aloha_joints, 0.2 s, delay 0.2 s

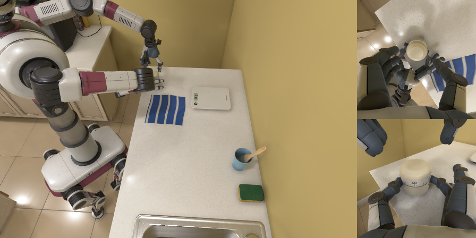R joints 73 16 48 99 -14 90 35, 573 -77 936, 97 1 -23, 3 -99 10, 54, tips 0 -38 145, 23 81 144, 0 34 146, -23 78 145. L joints 102 -14 47 51 -49 -65 155, 582 -74 1021, 0 1 -100, 26 -97 0, 74, tips 0 47 145, 23 -45 147, 0 -45 147, -23 -45 147. Torso joints 339. Camera 20 -925 1834, 41 45 -79, 75 -67 0
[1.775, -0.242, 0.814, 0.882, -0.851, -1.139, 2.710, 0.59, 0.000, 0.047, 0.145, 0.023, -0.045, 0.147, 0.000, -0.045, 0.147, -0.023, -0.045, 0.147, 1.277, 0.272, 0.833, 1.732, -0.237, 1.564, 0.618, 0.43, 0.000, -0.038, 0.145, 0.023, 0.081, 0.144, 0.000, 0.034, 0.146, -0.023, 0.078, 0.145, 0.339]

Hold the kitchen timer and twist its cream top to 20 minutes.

[1.718, -0.251, 0.785, 0.859, -0.855, -1.091, 2.700, 0.59, 0.000, 0.047, 0.145, 0.023, -0.046, 0.147, 0.000, -0.046, 0.147, -0.023, -0.046, 0.147, 1.278, 0.273, 0.832, 1.734, -0.236, 1.565, 0.617, 0.31, 0.000, -0.013, 0.139, 0.023, 0.082, 0.144, 0.000, -0.002, 0.133, -0.023, 0.079, 0.145, 0.339]
